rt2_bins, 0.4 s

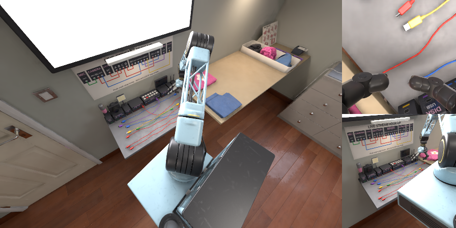R 563 -582 85, 1 2 -100, 70 71 2, 29, tips 0 -27 157, 30 125 157, 0 26 160, -30 124 157. Base. Camera -9 151 994, 41 -42 -81, -72 -69 0

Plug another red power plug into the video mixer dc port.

0 141 128 102 137 121 136 226 128 134 128 128 128 128 128 124 128 128 128 128 128 128 128
